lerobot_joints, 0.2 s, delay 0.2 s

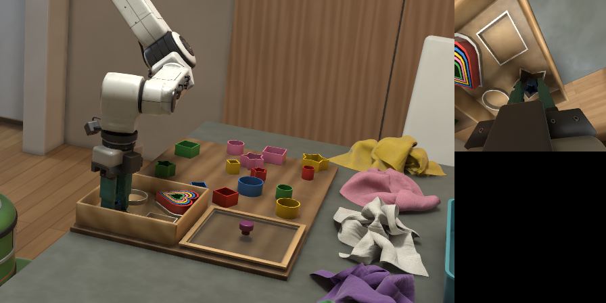R joints -17 42 85 90 -42 -93 -60, 658 -285 49, 0 0 -100, -16 -99 0, 31. Torso joints 504. Base. Camera 1384 -1466 643, -37 87 -32, 90 42 11
{"j1.pos": -17.3, "j2.pos": 42.0, "j3.pos": 85.5, "j4.pos": 90.4, "j5.pos": -42.0, "j6.pos": -93.4, "j7.pos": -60.2, "grip.pos": 33, "t1.pos": 504.1, "forward.pos": 0.0, "left.pos": 0.0, "turn_left.pos": 0.0}

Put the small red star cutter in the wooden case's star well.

{"j1.pos": -19.0, "j2.pos": 44.5, "j3.pos": 84.8, "j4.pos": 95.4, "j5.pos": -44.9, "j6.pos": -97.4, "j7.pos": -62.2, "grip.pos": 46, "t1.pos": 504.3, "forward.pos": 0.0, "left.pos": 0.0, "turn_left.pos": 0.0}
